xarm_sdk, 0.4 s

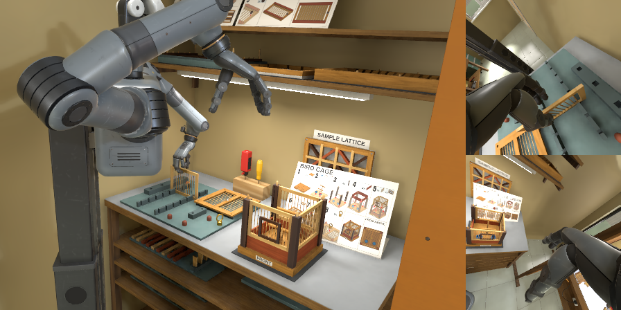R 301 -242 1441, 0 0 -100, 100 0 0, 96, tips 17 -13 122, 29 106 123, 6 107 125, -18 107 121. L 257 633 991, 17 14 -97, 75 62 23, 31, tips 17 -23 123, 26 -70 125, 6 -70 125, -13 -40 67. Camera 94 -1092 1588, 22 93 -29, 98 -21 6
right.set_servo_cartesian([300.7, -241.8, 1440.6, -180.0, 0.0, 90.0])
right.set_gripper_position(850)
right.move_thumb(16.9, -12.7, 121.9)
right.move_index(29.1, 106.0, 123.5)
right.move_middle(5.6, 107.0, 124.6)
right.move_ring(-18.0, 106.8, 121.1)
left.set_servo_cartesian([256.7, 632.9, 991.0, 166.9, 0.0, 129.6])
left.set_gripper_position(275)
left.move_thumb(17.1, -22.8, 123.2)
left.move_index(25.7, -70.5, 125.0)
left.move_middle(5.6, -70.3, 124.9)
left.move_ring(-13.1, -39.9, 66.8)

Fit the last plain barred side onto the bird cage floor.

right.set_servo_cartesian([301.1, -241.3, 1440.8, -180.0, 0.0, 89.9])
right.move_thumb(16.8, -12.7, 121.9)
right.move_index(29.1, 105.9, 123.5)
left.set_servo_cartesian([256.9, 633.5, 977.9, 166.8, -0.1, 129.6])
left.move_thumb(17.2, -22.8, 123.2)
left.move_index(25.6, -70.5, 125.0)
left.move_ring(-12.9, -39.2, 66.4)
